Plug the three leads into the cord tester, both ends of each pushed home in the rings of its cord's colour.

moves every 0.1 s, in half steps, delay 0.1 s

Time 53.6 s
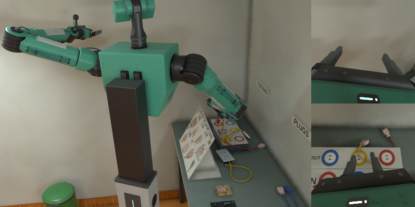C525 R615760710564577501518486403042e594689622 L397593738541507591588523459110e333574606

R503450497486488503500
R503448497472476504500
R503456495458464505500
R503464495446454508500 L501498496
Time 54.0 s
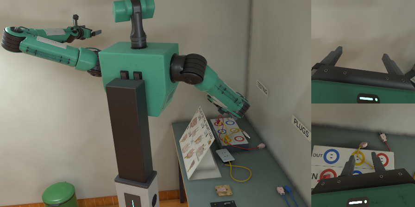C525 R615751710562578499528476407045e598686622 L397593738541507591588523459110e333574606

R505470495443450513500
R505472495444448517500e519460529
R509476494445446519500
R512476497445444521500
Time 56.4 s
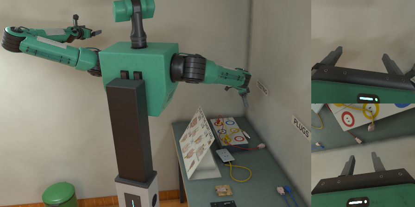C525 R635734712524590464516533593045e604657644 L397593738541507591588523459110e333574606

R499514496e499510504 L501514496e499512506
R499528496e501524504 L499526496e501528506
R502538498e499538504 L500538498e501538506
R500546500e493546506 L502546498e497544507
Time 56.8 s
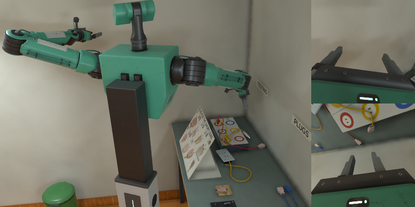C525 R635739712524590464516533593045e605659644 L397597738541507591588523459110e333577606

R500552498e490548509 L501552496e496548509
R499546496e493544506 L499546496e497542507
R502540498e495540505 L499540496e499536506
R502538498e495542505 L501540496e501536506
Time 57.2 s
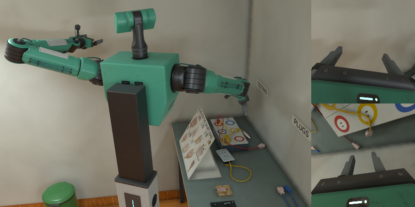C525 R635749712524590464516533593045e604669645 L397608738541507591588523459110e333588606

R499540496e497542503 L501540496e501538506
R499538496e498542502 L501536496e501538504
R500540498e497542505 L499538496e499538504
R500540498e495542505 L499540496e499538506
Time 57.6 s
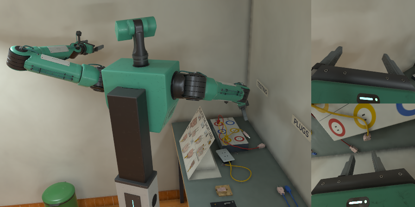C525 R635758712524590464516533593045e604678645 L397617738541507591588523459110e333596606

R500538498e497540505 L502538498e499538506
R502538498e497542503 L502538498e499538506
R502540498e497542503 L501540496e501538504
R499540496e497542503 L499538496e501538504
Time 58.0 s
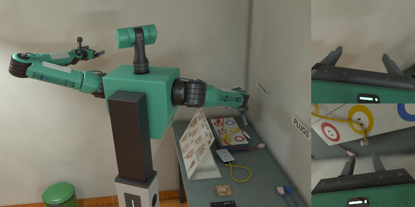C525 R635767712524590464516533593045e604687645 L397626738541507591588523459110e333605606

R500532498e500538502 L499532496e501536504
R500522498e504532499 L501522496e505528503
R502510498e500518502 L501510496
hold
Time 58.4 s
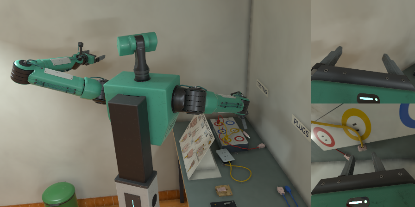C525 R635774712524590464516533593045e605695645 L397633738541507591588523459110e333613606

hold
hold
hold
R499508496492498502497
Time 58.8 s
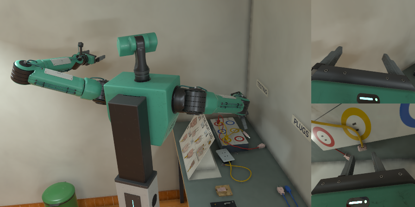C525 R635774712524590464516533593045e605696645 L397633738541507591588523459110e333614605

R499518494486496503500
R498528492484496504500
R501534487484498504500
R502534483488498503500
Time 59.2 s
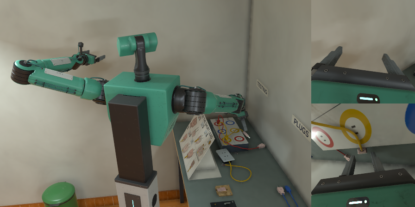C525 R635779711522587456513542590042e598697651 L397633738541507591588523459110e333614606

R504528483
R506522482
R505514487
R502506491
